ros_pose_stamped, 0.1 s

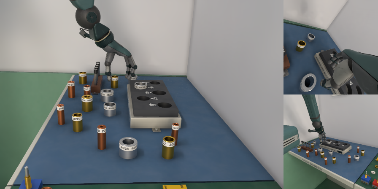R 637 26 93, 0 0 -100, 100 2 0, 55, tips 16 12 124, 24 82 125, 7 82 125. Camera 284 -807 356, 45 83 -34, 89 -46 5
pose: {position: {x: 0.6372, y: 0.0260, z: 0.0931}, orientation: {x: 0.700, y: 0.714, z: 0.001, w: 0.001}}
gripper: {position: 0.0553}
thumb: {thumb_x: 0.0156, thumb_y: 0.0117, thumb_z: 0.1244}
index: {index_x: 0.0242, index_y: 0.0817, index_z: 0.1252}
middle: {middle_x: 0.0066, middle_y: 0.0822, middle_z: 0.1254}

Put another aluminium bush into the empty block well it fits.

pose: {position: {x: 0.6077, y: 0.0430, z: 0.0831}, orientation: {x: 0.689, y: 0.725, z: -0.001, w: 0.000}}
gripper: {position: 0.0555}
thumb: {thumb_x: 0.0157, thumb_y: 0.0114, thumb_z: 0.1244}
index: {index_x: 0.0242, index_y: 0.0819, index_z: 0.1253}
middle: {middle_x: 0.0066, middle_y: 0.0830, middle_z: 0.1255}
